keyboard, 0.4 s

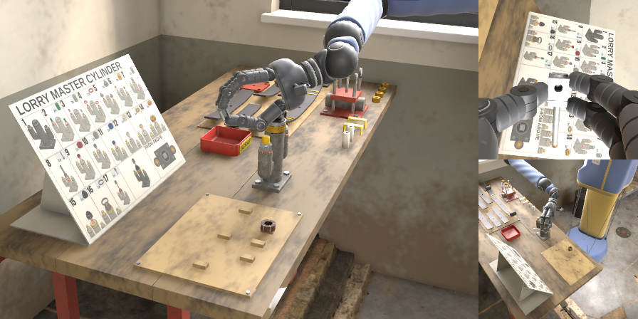R -11 426 1191, -90 36 -26, -38 -92 7, 17, tips 0 -21 176, 15 19 178, -15 19 178. Base. Camera 629, 1 41 91, 100 -2 0

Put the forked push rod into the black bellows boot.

> d18 r13 w9 k12 e9 j2 x15
